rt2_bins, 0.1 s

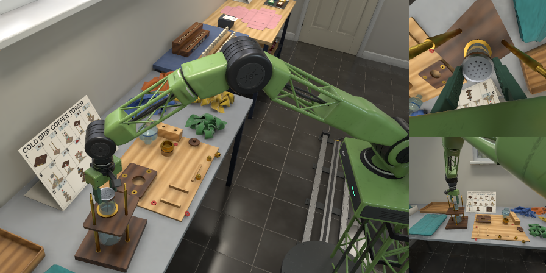R 1026 313 253, 0 0 -100, 46 89 0, 56. Base. Camera 693 1087 1189, 3 -78 -63, -99 -13 10

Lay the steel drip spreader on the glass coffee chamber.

0 128 128 126 128 128 128 142 128 128 128
